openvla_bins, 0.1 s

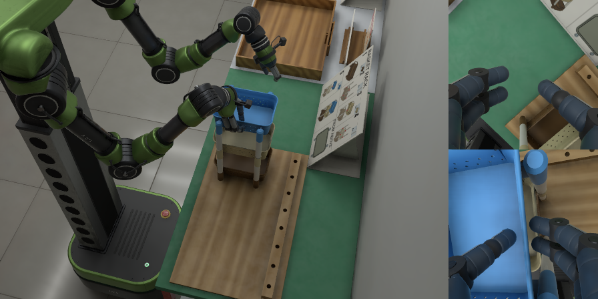R 50 -84 1642, 37 50 78, -26 86 -43, 14, tips 0 -16 145, 12 15 146, -12 15 146. L 167 -264 1822, 28 44 86, 47 72 -52, 29, tips 0 24 146, 12 -22 146, -12 -23 146. Base. Camera 2483, -1 -58 -81

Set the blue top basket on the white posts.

128 126 123 128 128 128 48 128 124 128 128 132 128 128 132 128 128 128 128 128 128 128 58 128 128 128 128 128 128 128 128 128 128 128 128
